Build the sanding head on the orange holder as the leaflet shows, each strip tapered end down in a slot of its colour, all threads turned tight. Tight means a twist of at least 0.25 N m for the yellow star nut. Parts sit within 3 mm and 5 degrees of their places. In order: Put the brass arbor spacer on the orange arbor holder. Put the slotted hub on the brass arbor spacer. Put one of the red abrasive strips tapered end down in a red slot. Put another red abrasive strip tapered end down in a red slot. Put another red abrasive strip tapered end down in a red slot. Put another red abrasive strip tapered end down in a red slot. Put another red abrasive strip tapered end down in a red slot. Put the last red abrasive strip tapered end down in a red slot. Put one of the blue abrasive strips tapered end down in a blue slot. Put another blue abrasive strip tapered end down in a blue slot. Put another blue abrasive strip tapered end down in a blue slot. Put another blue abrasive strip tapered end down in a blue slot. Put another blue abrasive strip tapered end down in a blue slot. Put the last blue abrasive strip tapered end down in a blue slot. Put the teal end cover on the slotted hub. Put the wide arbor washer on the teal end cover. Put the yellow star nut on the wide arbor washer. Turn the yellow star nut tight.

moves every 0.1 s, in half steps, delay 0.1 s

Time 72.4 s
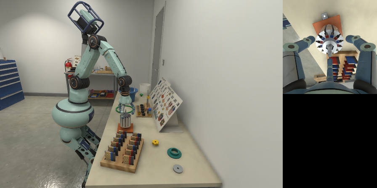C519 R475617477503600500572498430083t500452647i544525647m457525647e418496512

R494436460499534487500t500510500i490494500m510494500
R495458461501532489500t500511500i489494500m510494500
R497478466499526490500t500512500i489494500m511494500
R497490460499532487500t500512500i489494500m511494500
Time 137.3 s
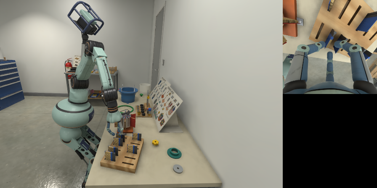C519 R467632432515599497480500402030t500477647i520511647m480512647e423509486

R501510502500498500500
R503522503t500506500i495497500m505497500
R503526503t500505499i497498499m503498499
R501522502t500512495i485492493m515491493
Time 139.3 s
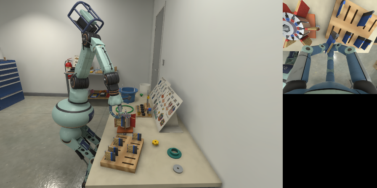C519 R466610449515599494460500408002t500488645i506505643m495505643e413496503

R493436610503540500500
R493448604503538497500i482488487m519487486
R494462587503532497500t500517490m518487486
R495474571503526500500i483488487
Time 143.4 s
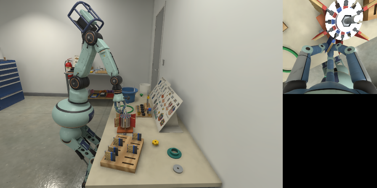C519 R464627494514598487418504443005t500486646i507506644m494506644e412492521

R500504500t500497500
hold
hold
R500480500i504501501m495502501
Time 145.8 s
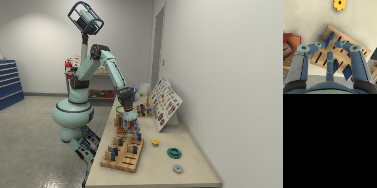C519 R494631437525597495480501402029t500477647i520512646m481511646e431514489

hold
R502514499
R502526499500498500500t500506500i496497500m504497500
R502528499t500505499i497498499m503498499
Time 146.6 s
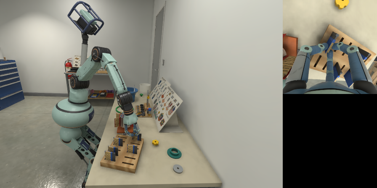C519 R494637437525597496481500402012t500486645i511507644m489507644e434518487

Ri499498501
Ri497498501
Rt500513495i488493493m514492493
Rt500505500i498499500m504498500
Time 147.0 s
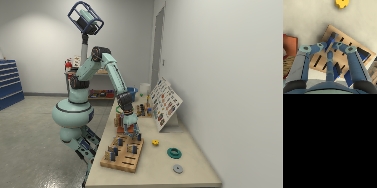C519 R494638437525597496481500402018t500482646i511506647m484509646e434518487

hold
R500496500t500496501i504500502m499500503
R500480500498498501500t500507496i492494494m508495495
R500460503497494500500t500517490i480487485m519488486
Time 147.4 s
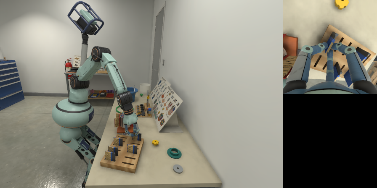C519 R494637437525597495481500402011t500484647i509506646m489507646e433518487

R498440513491476502500t500522488i475485481m523486482
R494428524485452508500i480486485m517488487
R493430535478428511500m518488487
R491436545475410514500t500518490i481487485m517489487
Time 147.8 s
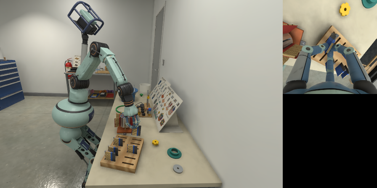C519 R493623441524597494508491401002t500488645i504505644m494505643e429510492

R491436550473400518500i482487486
R491438550475398520500t500517491i483488486m516489488
R493444549477398520500t500516491i484488487m515490489
R491448550477398520500t500516492i484488488
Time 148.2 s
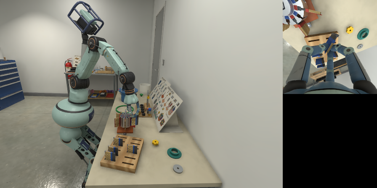C519 R491609451518598490575480437002t500488645i504505644m494505643e423502503

R491458550479400521500t500515492i485489488m514490490
R493464549480398523500m514491490
R493468549483396523500i486489489m513491491
R491472548484398524500t500514493
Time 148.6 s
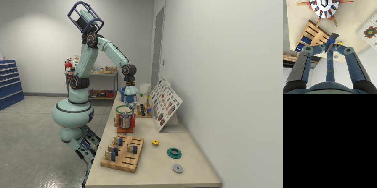C519 R489600462512598485599490513003t500488646i505505644m494505643e418496511

R490472549486398526500i487490490m512492491
R491472550487398527500
R493476549490398528500t500513493m512492492
R493484549491398529500i488490491m511492492
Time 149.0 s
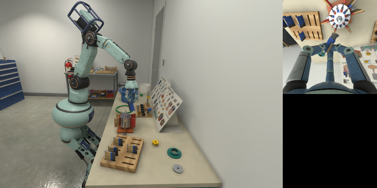C519 R486593474504598481552514584003t500487646i505505644m493505644e413492519

R491492550492398531500
R491502550495398531500m511493493
R493506549496398532500t500512494i488491492
R491508548498398534500m510493493
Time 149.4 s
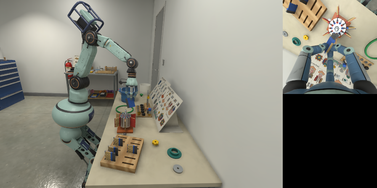C519 R485593484498597477484522596003t500487646i505505644m493505644e412492522

R493510546501406531500i489491492
R493518543501412528500
R493532535501430523500
R496544525503448519500t500511494m509493494
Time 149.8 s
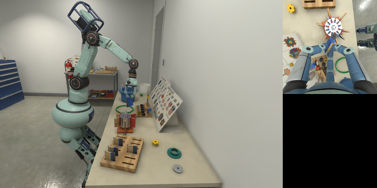C519 R482597495493596473418510557003t500487646i505505644m493505644e413492525

R498546515502468511500
R498544507500484506500
R500538503
R500532500
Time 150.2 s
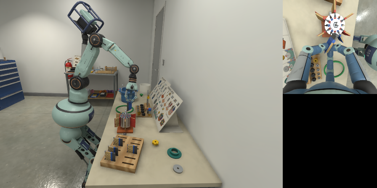C519 R482606497491596472410504543003t500487646i505505644m493505644e417494525

R500518500
R500506500
hold
hold
R500498497500496500500
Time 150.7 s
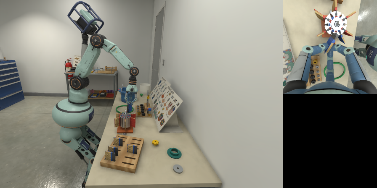C519 R482609497491596473410504543003t500487646i505505644m493505644e420495525

R502498496502494499500
R502498496500496497500
R500496497499496498500
hold
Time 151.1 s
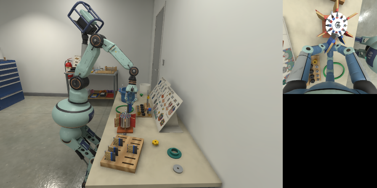C519 R482609496493596473409505541003t500487646i505505644m493505644e419495525

R500500500
hold
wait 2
R500502500
R500504500500498500500
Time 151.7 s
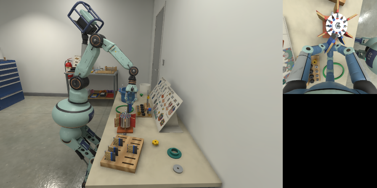C519 R482609496493596472408505540003t500487646i505505644m493505644e418495525

R500508500
R500510500
R500510500
R500510500
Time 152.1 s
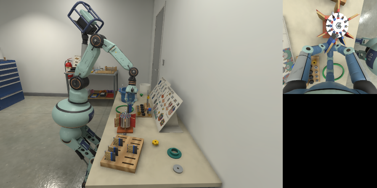C519 R482611496494596472408505539003t500487646i505505644m493505644e419495525

hold
R500502500
hold
hold
R500514500
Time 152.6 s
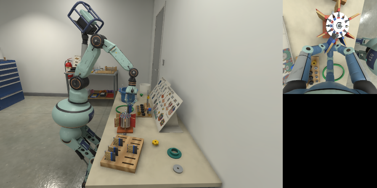C519 R482612496494596472408505539003t500487646i505505644m493505644e420496524

R500532500500498500500
R499544498
R499548498
R500548500
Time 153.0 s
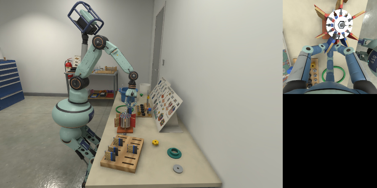C519 R482619496494596472408505538003t500487646i505505644m493505644e423498524

R500544500t500508496i491493493m507495495
R500534500t500503499i497498498m502498499
R500522500t500499500i501501500m499501500
R499512498t500497500i503502500m497502500
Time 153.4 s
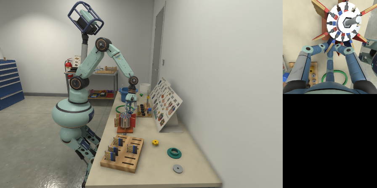C519 R482628496494596472408505538004t500486646i505506644m493505644e429502523

Rt500496500i504502500
R500500500i503501500m498501500
Ri503501500
R500496500i505502501m497501501
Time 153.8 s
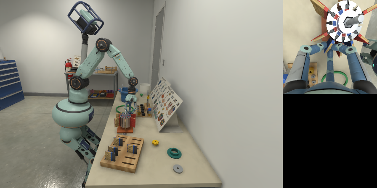C519 R482629496494596472408505538012t500482646i509508644m490507644e430502523

R500478500i506502502m496502502
R499458498499502498500t500495500i509503502m491504502
R496434490498516494500i508503501
R494418478499534487500
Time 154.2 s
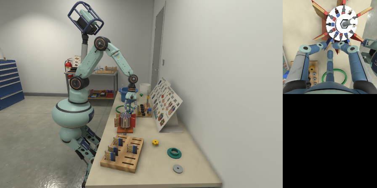C519 R482622495494596472409506540022t500480646i515510646m485510646e427500523

R492428467501556480500
R489450457503572476500
R488472450503586473500
R487484442502598469500
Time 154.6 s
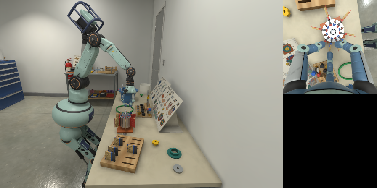C519 R480608487498597475438518576029t500477646i520512646m481511646e416494522

R484492439505600469500
R486496438506600468500
R487498440506602471500
R487498440509604471500
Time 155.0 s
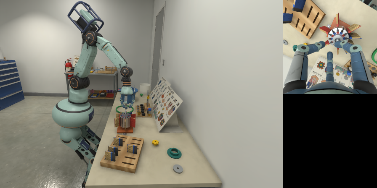C519 R477607473504598479524519595030t500477646i520512646m481511646e413493518

R487504440510602472500
R485512441512600474500
R484524439514604474500
R484532439516602476500
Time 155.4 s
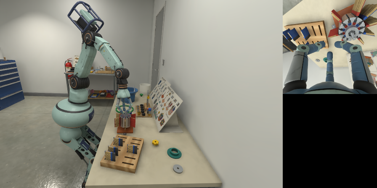C519 R474608461509598483581503558030t500477646i520512646m481511646e413493514

R487534440517602477500
R487534440517602477500
R486536438518604479500
R486536438521604479500
